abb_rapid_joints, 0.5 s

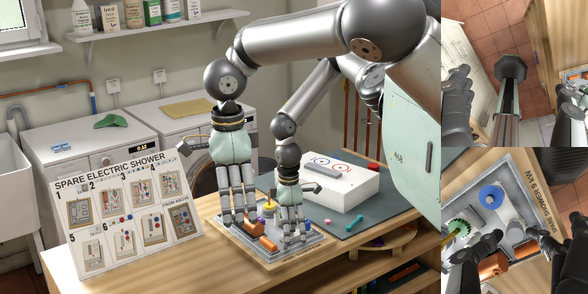R joints 50 99 -88 126 -54 -16 25, 255 -467 83, 0 0 -100, 6 100 0, 34, tips 0 -27 144, 23 86 141, 0 25 146, -23 86 141. L joints 138 3 -116 94 -63 46 -89, 484 -29 439, 0 0 -100, 0 -100 0, 126, tips 0 76 145, 23 -74 147, 0 -74 147, -23 -74 147. Torso joints 909. Base. Camera 604 825 903, -11 -92 -38, -99 15 -6
T_ROB_R: MoveAbsJ [49.6,98.6,-88.3,125.6,-54.3,-16.5,25.3], vmax, fine, tool0;
T_ROB_R: g_MoveTo 34.4;
T_ROB_R: Set_thumb [0.0,-26.9,144.4];
T_ROB_R: Set_index [23.0,86.3,140.8];
T_ROB_R: Set_middle [0.0,25.2,146.1];
T_ROB_R: Set_ring [-23.0,85.9,140.8];
T_ROB_L: MoveAbsJ [137.7,3.1,-116.4,94.1,-63.1,45.9,-89.2], vmax, fine, tool0;
T_ROB_L: g_MoveTo 126.1;
T_ROB_L: Set_thumb [0.0,75.8,144.9];
T_ROB_L: Set_index [23.0,-74.1,146.5];
T_ROB_L: Set_middle [0.0,-74.1,146.5];
T_ROB_L: Set_ring [-23.0,-74.1,146.5];
Set_torso [909.2];
Set_base [0.0,0.0,0.0];

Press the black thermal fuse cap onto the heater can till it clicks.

T_ROB_R: MoveAbsJ [57.2,109.1,-84.8,123.2,-62.5,-4.6,13.2], vmax, fine, tool0;
T_ROB_R: g_MoveTo 24.3;
T_ROB_R: Set_thumb [0.0,-20.4,143.4];
T_ROB_R: Set_index [23.0,99.5,131.1];
T_ROB_R: Set_middle [0.0,15.1,144.1];
T_ROB_R: Set_ring [-23.0,99.9,131.9];
T_ROB_L: MoveAbsJ [137.6,3.0,-116.4,93.9,-63.1,45.8,-89.2], vmax, fine, tool0;
Set_torso [910.3];
Set_base [0.1,0.0,0.0];
